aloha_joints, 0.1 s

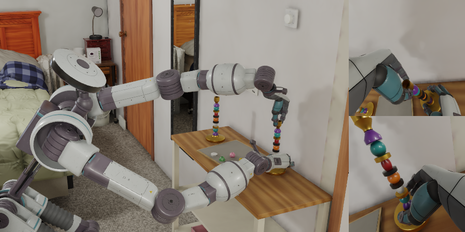R joints 94 21 -47 66 62 -35 50, 1048 6 860, 19 80 -56, 98 -15 12, 59, tips 22 18 154, 30 98 155, 6 98 155. L joints 141 -3 -99 30 71 -88 73, 1040 6 1074, 0 0 -100, -74 -67 0, 11, tips 20 -37 153, 24 -80 155, 9 -55 87. Torso joints 289. Base. Camera 370 -1829 1787, 10 93 -34, 99 -10 0
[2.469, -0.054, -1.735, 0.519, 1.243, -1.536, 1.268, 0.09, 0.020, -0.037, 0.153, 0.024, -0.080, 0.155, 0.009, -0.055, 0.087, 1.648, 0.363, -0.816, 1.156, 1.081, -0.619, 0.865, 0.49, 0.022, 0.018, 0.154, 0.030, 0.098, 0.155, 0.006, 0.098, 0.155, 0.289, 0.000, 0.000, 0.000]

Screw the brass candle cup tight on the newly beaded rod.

[2.467, -0.058, -1.735, 0.509, 1.244, -1.535, 1.263, 0.00, 0.017, -0.051, 0.150, 0.028, -0.065, 0.151, 0.009, -0.055, 0.087, 1.647, 0.361, -0.818, 1.147, 1.083, -0.617, 0.858, 0.48, 0.017, 0.019, 0.153, 0.030, 0.097, 0.155, 0.005, 0.097, 0.154, 0.288, 0.000, 0.000, 0.000]
